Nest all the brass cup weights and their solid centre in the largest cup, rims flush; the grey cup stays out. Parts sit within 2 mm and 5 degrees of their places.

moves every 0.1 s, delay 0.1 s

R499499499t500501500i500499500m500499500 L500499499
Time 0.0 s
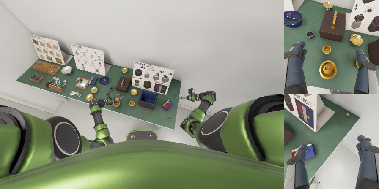C564 R601708357471575560590499544126t500425646i512574647m488574647e573645272 L431708354517566573598496481126t500575645i512426647m488426647e444650243 E497564

R498491504501502499500t500509500i500491500m500491500 L509499496497501501500
R496478511502505499500t500512500i500488500m500488500 L523498491493503503500
R494463519504509498500t500511499i500489499m500489499 L538496481487504505500
R492452525505512497500t500510499i500490499m500490499 L546493470483504507500
R490445528505514496500t500511500i500489500m500489500 L544490458481503509500
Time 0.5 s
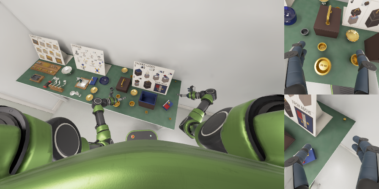C564 R600700361477574563592496538106t500438646i512560647m488560647e571646271 L439707350517574565598498478126t500575645i512426647m488426647e445650240 E497564

R490441529506514496500t500512500i500488500m500488500 L537487448481501511500
R489441529507514496500t500512500i500488500m500488500 L525486440482499512500
R488441530507514496500t500512500i500488500m500488500 L515486436483497512500
R488441530507514496500t500512500i500488500m500488500 L506487433485496511500
R488441530507512496500t500512500i500488500m500488500 L500488433485495511500
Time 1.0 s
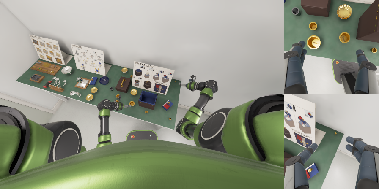C564 R596676374496569572598488517070t500456645i512543647m488543647e565647269 L452703327502590543597508478126t500575645i512426647m488426647e445647223 E497564

R489441529507511496500t500512500i500488500m500488500 L495489432486494510500
R490440529506510496500t500512500i500488500m500488500 L493489432486494510500
R491444527505509497500t500512500i500488500m500488500 L492489432486494509500
R492449524504508498500t500511500i500488500m500488500 L491489433486495509500
R493463517503506499500t500509498i500493499m500493499 L489489433486496509500
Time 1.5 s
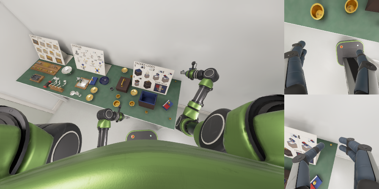C564 R592652387511563576598482501034t500474646i512525647m488525647e565646274 L449698298486596524597518484126t500575645i512426647m488426647e444639203 E497564

R496479509502503499500t500503500i500497500m500497500 L488489433486496510500
Rt500507497i500494498m500494498 L487488433486496510500
Rt500516494i500487496m500487496 L486487434487497510500
Rt500503499i500497499m500497499 L485487438488498509500
Rt500507499i500494499m500494499 L486488445489498508500
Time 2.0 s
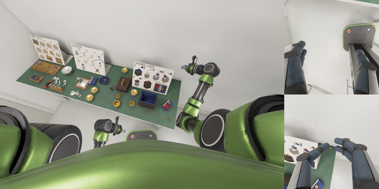C564 R591644391515562577598481497007t500489641i512513644m488513644e565645278 L444693270471596504594529484126t500575645i512426647m488426647e439627186 E497564

Rt500490504i500507503m500507503 L489491460491499506500
L493495478495499504500
Ri500506502m500506502
Rt500497501 L499500498
hold
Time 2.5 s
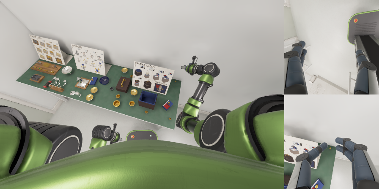C564 R591644391514562577598481497021t500480645i512518647m488518647e566645278 L440690257465593495592534483126t500575645i512426647m488426647e434619178 E497564

L500500499
hold
hold
R499498498
L500500499
hold
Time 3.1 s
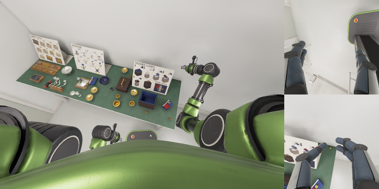C564 R591644391514562577598481497022t500480645i512519647m488519647e565645278 L440690257465593494592534483126t500575645i512426647m488426647e433619178 E497564

hold
hold
B497505494
B491516479
B485530462
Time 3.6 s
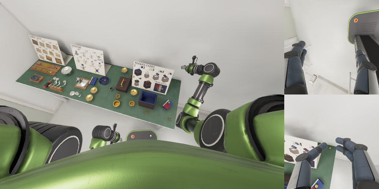C564 R591645390514562577598481497022t500480645i512519647m488519647e565645278 L440690256464593494592534483126t500575645i512426647m488426647e433619178 E497564

B481539452
L493500495500500499500 B481540452
B484531463
B492516481
hold
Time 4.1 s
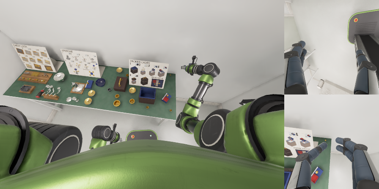C563 R592642391515561578598480497022t500480645i512519647m488519647e569645282 L442691258466594495593533483126t500575645i512426647m488426647e439619181 E498564

hold
L508499505
hold
hold
hold
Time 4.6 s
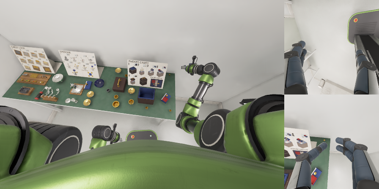C564 R590645390514562577598481497022t500480645i512519647m488519647e563645277 L439690256464593494592534482126t500575645i512426647m488426647e432619177 E497564

hold
hold
hold
hold
hold
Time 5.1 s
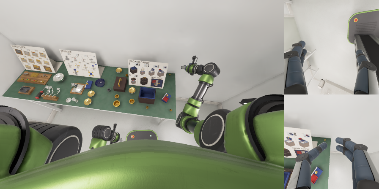C564 R591644391515562577598481497022t500480645i512519647m488519647e566645278 L440690257465593494593534482126t500575645i512426647m488426647e434619178 E497564

hold
R498499498 L499501498
R498502498e500504500 L499504498e500504500
R499508499e500509500 L499508499e501509500
R500514499e500515500 L500514500e502515500
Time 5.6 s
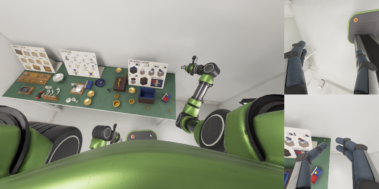C564 R591644391515562577598481497022t500480645i512519647m488519647e566645279 L440690257465593494593534483126t500575645i512426647m488426647e434619179 E497564

R501519500e500520500 L500519500e501520500
R500524500e500524500 L500525500e500524500
R500529499e499527499 L500530499e500527500
R499532499e499528498 L499533499e500528501
R499530499e499528498 L499530499e500527500
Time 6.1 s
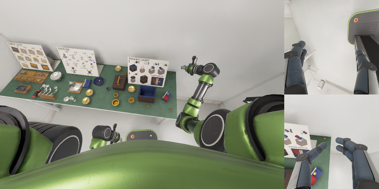C564 R591645391514562577598481497022t500480645i512519647m488519647e565644278 L440691257465593494593534483126t500575645i512426647m488426647e434618178 E497564

R499529499e499527499 L499529499e500527500
R500527499e500527500 L500527500e500527500
R500525499e500527500 L500526499e500527500
R500525499e500527501 L500526500e500527500
R499525499e500527500 L500527499e500527500
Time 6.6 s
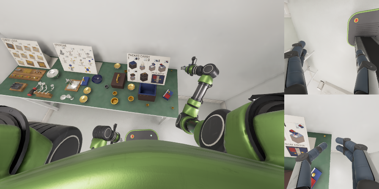C564 R591646391514562577598481497022t500480645i512519647m488519647e565644278 L440692257465593494593534483126t500575645i512426647m488426647e434618179 E497564

R499526499e500527500 L500527499e500527500
R499526499e500527500 L500527499e500527500
R500525499e500527501 L500526499e500527500
R500526500e500527500 L500527500e500527500
R500525500e500526501 L500526500e500527500
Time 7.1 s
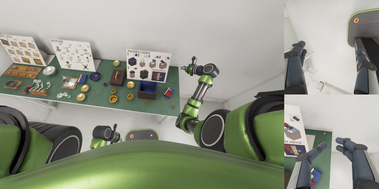C564 R591646391514562577598481497022t500480645i512519647m488519647e565644278 L440692257465593494593534483126t500575645i512426647m488426647e434618179 E497564

R500526500e500526500 L499526500e500526500
R500525499e500526500 L499525499e500526500
R500526499e500526500 L499526499e500526500
R499525499e500526500 L500526499e500526500
R499525499e500526500 L500526499e500526500
